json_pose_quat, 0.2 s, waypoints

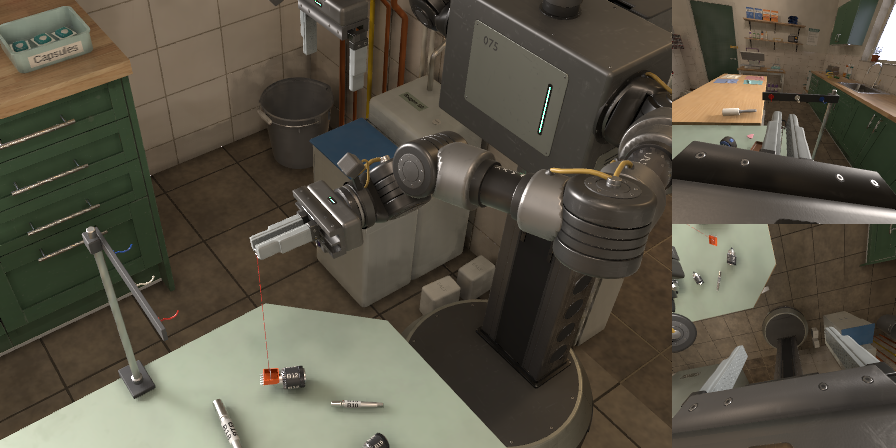R 449 -91 458, 0 0 -100, 0 -100 0, 110. L 696 100 372, 99 -12 -6, -13 -98 -14, 9. Camera 1023 721 1098, -41 -58 -70, -81 58 0
{"right": {"position": [0.449, -0.091, 0.458], "rotation": [0.001, -1.000, 0.000, 0.000], "gripper": 0.110}, "left": {"position": [0.696, 0.100, 0.372], "rotation": [0.007, -0.723, 0.095, -0.685], "gripper": 0.009}}

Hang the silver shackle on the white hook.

{"right": {"position": [0.448, -0.090, 0.458]}, "left": {"position": [0.700, 0.072, 0.372], "rotation": [0.006, -0.721, 0.087, -0.688], "gripper": 0.006}}
